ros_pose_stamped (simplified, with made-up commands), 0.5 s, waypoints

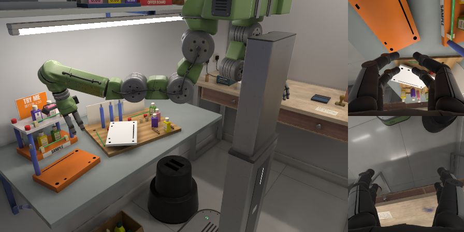R 10 -592 127, 0 0 -100, 97 -24 0, 126, tips 18 -74 147, 18 74 147, -18 74 147, -18 -74 147. L 469 488 158, -6 -21 -98, 95 -30 1, 27, tips 19 21 147, 18 -22 147, -18 -21 146, -18 21 147. Base. Camera -438 958 677, 57 -70 -44, -77 -64 2
right_pose: {position: {x: 0.0100, y: -0.5915, z: 0.1268}, orientation: {x: -0.788, y: -0.616, z: 0.001, w: 0.001}}
right_gripper: {position: 0.1261}
right_thumb: {thumb_x: 0.0184, thumb_y: -0.0739, thumb_z: 0.1467}
right_index: {index_x: 0.0184, index_y: 0.0737, index_z: 0.1467}
right_middle: {middle_x: -0.0184, middle_y: 0.0737, middle_z: 0.1467}
right_ring: {ring_x: -0.0184, ring_y: -0.0737, ring_z: 0.1467}
left_pose: {position: {x: 0.4689, y: 0.4883, z: 0.1575}, orientation: {x: 0.801, y: 0.589, z: -0.087, w: 0.067}}
left_gripper: {position: 0.0271}
left_thumb: {thumb_x: 0.0190, thumb_y: 0.0215, thumb_z: 0.1469}
left_index: {index_x: 0.0184, index_y: -0.0216, index_z: 0.1465}
left_middle: {middle_x: -0.0184, middle_y: -0.0207, middle_z: 0.1461}
left_ring: {ring_x: -0.0184, ring_y: 0.0215, ring_z: 0.1465}
base: {forward: 0.0000, left: 0.0000, turn_left: 0.000}

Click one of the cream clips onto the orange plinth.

right_pose: {position: {x: 0.0101, y: -0.5916, z: 0.1265}, orientation: {x: -0.787, y: -0.616, z: 0.000, w: 0.000}}
right_middle: {middle_x: -0.0184, middle_y: 0.0736, middle_z: 0.1467}
right_ring: {ring_x: -0.0184, ring_y: -0.0736, ring_z: 0.1467}
left_pose: {position: {x: 0.4816, y: 0.2872, z: 0.1199}, orientation: {x: 0.776, y: 0.596, z: -0.161, w: 0.130}}
left_gripper: {position: 0.0270}
left_thumb: {thumb_x: 0.0190, thumb_y: 0.0220, thumb_z: 0.1464}
left_index: {index_x: 0.0184, index_y: -0.0215, index_z: 0.1465}
left_middle: {middle_x: -0.0184, middle_y: -0.0204, middle_z: 0.1458}
left_ring: {ring_x: -0.0184, ring_y: 0.0216, ring_z: 0.1465}
base: {forward: 0.0001, left: -0.0001, turn_left: 0.000}
